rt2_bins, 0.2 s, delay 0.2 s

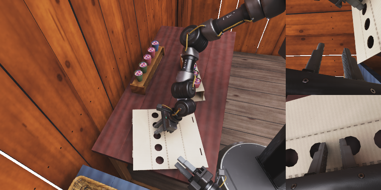R 608 -204 47, 65 -12 -75, -18 -98 0, 25. L 569 19 132, 50 -86 6, 27 9 -96, 35. Base. Camera 684 294 899, -5 -66 -75, -97 22 -12

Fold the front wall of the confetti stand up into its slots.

0 123 125 134 128 121 156 205 128 128 128 128 128 128 173 128 128 128
